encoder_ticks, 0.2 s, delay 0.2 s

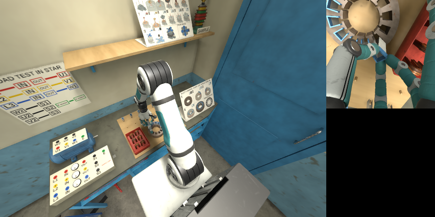R joints 4 34 112 -3 46 -64, 500 -36 120, -20 -2 -98, 46 88 -11, 15, tips 0 -17 146, 93 -30 144, 9 13 146, -8 12 146, -91 -30 144. Torso joints 791. Base. Camera 7 142 886, 55 -37 -75, -56 -83 0
2090,2435,3319,2019,2567,1321,15,0,-17,146,93,-30,144,9,13,146,-8,12,146,-91,-30,144,791,0,0,2048

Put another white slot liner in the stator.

2090,2446,3320,2004,2561,1318,1,0,-8,142,91,-29,145,9,8,144,-8,5,144,-88,-28,145,791,0,0,2048
